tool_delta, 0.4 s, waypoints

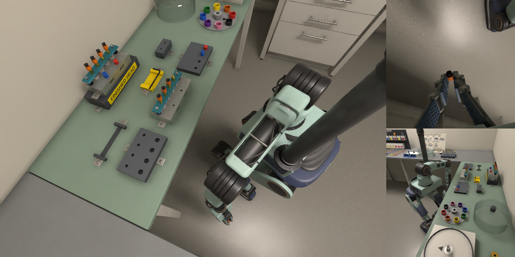R 129 1133 4, 30 90 -33, 73 0 68, 14. Camera 1430, -5 90 44, 100 5 0

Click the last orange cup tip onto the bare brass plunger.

R456500411500500500486
